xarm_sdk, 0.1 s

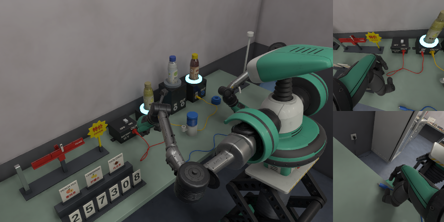R 320 -226 28, 8 -26 -96, -96 -28 -1, 14, tips 17 26 106, 17 67 107, 6 43 74, -10 40 66, -22 39 60. L 443 328 193, 6 -40 -91, -87 -47 16, 14, tips 17 -26 106, 17 -68 108, 7 -44 74, -10 -40 66, -22 -40 59. Base. Camera -330 953 1012, 60 -55 -58, -68 -73 -1
right.set_servo_cartesian([320.1, -225.9, 28.1, -179.7, -15.8, -73.8])
right.set_gripper_position(124)
right.move_thumb(16.6, 26.4, 106.1)
right.move_index(17.4, 67.4, 107.3)
right.move_middle(6.4, 43.3, 74.0)
right.move_ring(-10.0, 39.8, 66.1)
right.move_little(-21.5, 38.6, 59.8)
left.set_servo_cartesian([443.2, 328.0, 192.7, 170.3, -22.2, -57.7])
left.set_gripper_position(127)
left.move_thumb(17.1, -26.3, 106.3)
left.move_index(17.1, -67.6, 107.9)
left.move_middle(6.6, -43.6, 73.8)
left.move_ring(-9.6, -40.4, 66.1)
left.move_little(-21.7, -39.5, 59.0)
base.move(0.0, 0.0, 0.0)

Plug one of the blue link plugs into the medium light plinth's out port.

right.set_servo_cartesian([320.8, -227.1, 24.6, -179.7, -15.8, -73.8])
right.set_gripper_position(127)
right.move_thumb(16.2, 26.1, 105.9)
right.move_index(17.3, 68.0, 107.2)
right.move_middle(5.7, 43.8, 73.8)
right.move_ring(-10.1, 39.8, 66.0)
right.move_little(-21.3, 38.6, 59.9)
left.set_servo_cartesian([443.2, 328.1, 192.7, 170.3, -22.2, -57.7])
left.set_gripper_position(131)
left.move_thumb(16.9, -26.0, 106.1)
left.move_index(17.0, -68.3, 107.5)
left.move_middle(6.6, -43.6, 73.9)
left.move_ring(-9.6, -40.5, 65.7)
left.move_little(-21.3, -39.5, 58.3)
